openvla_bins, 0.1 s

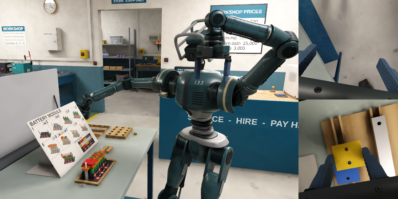R -486 187 1552, -35 89 28, 20 -23 95, 50. L 234 -83 849, -1 97 23, 68 18 -71, 110. Base. Camera 610, 1 -97 -23

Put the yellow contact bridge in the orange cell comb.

146 122 124 128 126 129 92 128 128 128 128 128 128 255 128 128 128
